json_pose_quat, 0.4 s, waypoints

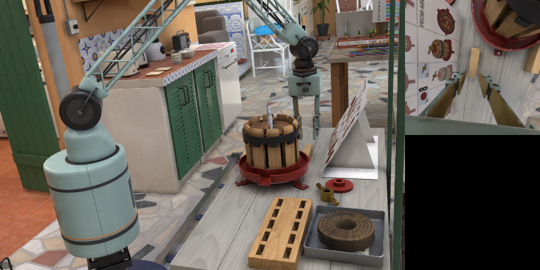R 853 -119 96, 0 0 -100, -76 65 0, 43. Base. Camera 13 -1497 690, 27 91 -33, 94 -32 -13
{"arm": {"position": [0.853, -0.119, 0.096], "rotation": [0.002, 0.421, -0.907, 0.001], "gripper": 0.043}, "base": [0.000, 0.000, 0.000]}

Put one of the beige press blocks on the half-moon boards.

{"arm": {"position": [0.853, -0.118, 0.051], "rotation": [0.000, 0.421, -0.907, 0.001]}}
